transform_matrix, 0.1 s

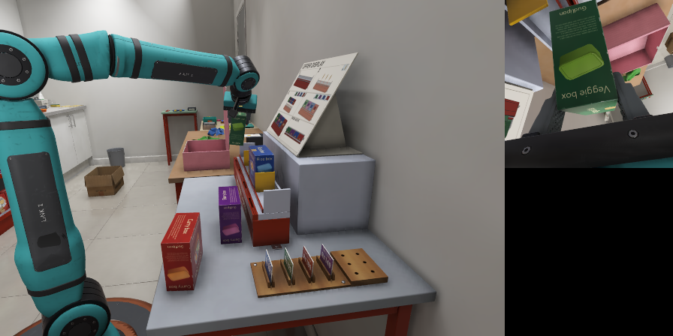R 431 509 263, -16 68 -71, -99 -10 12, 53. Camera 563 -544 399, -8 95 -29, 100 7 -2
matrix: -0.011 -0.987 -0.163 0.431 -0.723 -0.105 0.683 0.509 -0.690 0.125 -0.712 0.263; gripper: 0.053

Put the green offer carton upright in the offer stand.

matrix: 0.152 -0.976 -0.157 0.466 -0.689 -0.219 0.691 0.525 -0.709 0.003 -0.705 0.261; gripper: 0.044
